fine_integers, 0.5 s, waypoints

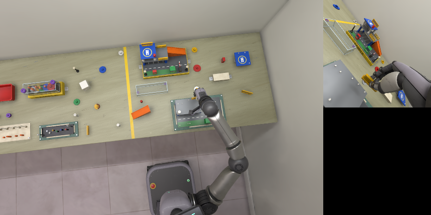R 621 -203 171, 0 0 -100, 100 4 0, 1, tips 12 33 105, 20 46 106, 5 47 105, -9 36 48. Base. Camera 405 18 1319, 16 -2 -99, -15 -99 0
62076,-20272,17078,-21806,-22588,16,146,1236,3263,10471,2008,4626,10570,534,4710,10494,-877,3595,4751,0,0,0

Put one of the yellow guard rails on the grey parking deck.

62918,-21791,11552,-22544,-21932,-67,0,1365,4419,10009,1859,4076,10315,470,4192,10244,-873,3560,4821,9,24,1
